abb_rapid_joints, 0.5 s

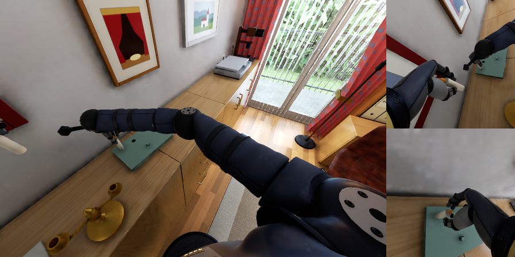R joints 82 -13 -90 51 48 -72 71, 656 155 112, -1 0 -100, 100 0 -1, 30, tips 15 24 125, 24 69 126, 7 69 125, -10 40 66, -21 39 60. L joints 138 77 -107 119 92 -71 29, 494 309 371, 12 -3 -99, -96 25 -12, 12, tips 15 -32 124, 24 -59 126, 6 -59 125, -10 -43 56, -22 -42 51. Torso joints 789. Base. Camera 144 -31 588, 64 -28 -72, -39 -92 1
T_ROB_R: MoveAbsJ [82.3,-13.2,-89.8,50.6,47.9,-71.9,70.7], vmax, fine, tool0;
T_ROB_R: g_MoveTo 29.8;
T_ROB_R: Set_thumb [15.3,24.4,124.7];
T_ROB_R: Set_index [23.6,68.9,125.5];
T_ROB_R: Set_middle [6.7,69.5,125.3];
T_ROB_R: Set_ring [-9.6,40.1,65.7];
T_ROB_R: Set_little [-21.3,39.1,60.1];
T_ROB_L: MoveAbsJ [137.8,77.0,-107.4,118.6,92.1,-71.3,29.4], vmax, fine, tool0;
T_ROB_L: g_MoveTo 12.4;
T_ROB_L: Set_thumb [15.1,-31.6,124.0];
T_ROB_L: Set_index [23.8,-59.1,125.6];
T_ROB_L: Set_middle [6.1,-58.8,125.3];
T_ROB_L: Set_ring [-10.3,-43.2,56.2];
T_ROB_L: Set_little [-22.0,-41.9,51.1];
Set_torso [788.9];
Set_base [0.0,0.0,0.0];

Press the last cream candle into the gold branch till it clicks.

T_ROB_R: MoveAbsJ [79.8,-13.7,-93.7,48.7,47.1,-67.6,72.9], vmax, fine, tool0;
T_ROB_R: g_MoveTo 0.0;
T_ROB_R: Set_thumb [15.7,41.7,120.9];
T_ROB_R: Set_index [23.2,55.7,123.7];
T_ROB_R: Set_middle [5.7,55.9,123.4];
T_ROB_R: Set_ring [-9.6,40.6,64.7];
T_ROB_R: Set_little [-21.4,39.1,58.1];
T_ROB_L: MoveAbsJ [137.7,76.9,-107.4,118.4,92.1,-71.3,29.3], vmax, fine, tool0;
T_ROB_L: g_MoveTo 0.0;
T_ROB_L: Set_thumb [16.0,-42.2,121.1];
T_ROB_L: Set_index [22.5,-53.2,123.6];
T_ROB_L: Set_middle [6.0,-53.9,123.3];
T_ROB_L: Set_ring [-10.8,-42.7,55.5];
T_ROB_L: Set_little [-21.6,-41.9,51.2];
Set_base [0.1,0.0,0.0];
